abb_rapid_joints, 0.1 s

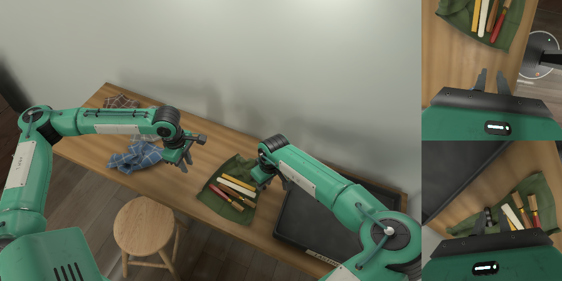R joints 113 26 -125 92 -69 66 -8, 629 -148 55, 0 -1 -100, -89 46 -1, 28. L joints 89 39 -84 108 95 -83 -21, 551 104 105, 1 -23 -97, -100 0 -1, 24. Torso joints 576. Base. Camera 133 -191 927, 53 26 -80, 44 -90 0
T_ROB_R: MoveAbsJ [113.0,26.5,-125.4,92.1,-69.2,66.3,-7.7], vmax, fine, tool0;
T_ROB_R: g_MoveTo 27.9;
T_ROB_L: MoveAbsJ [89.2,39.2,-83.8,107.8,95.4,-82.8,-21.4], vmax, fine, tool0;
T_ROB_L: g_MoveTo 23.8;
Set_torso [576.0];
Set_base [0.0,0.0,0.0];

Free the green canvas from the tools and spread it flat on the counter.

T_ROB_R: MoveAbsJ [111.8,25.8,-125.1,90.0,-69.2,66.4,-9.6], vmax, fine, tool0;
T_ROB_L: MoveAbsJ [86.2,34.8,-82.0,99.8,95.5,-78.3,-25.7], vmax, fine, tool0;
T_ROB_L: g_MoveTo 17.2;
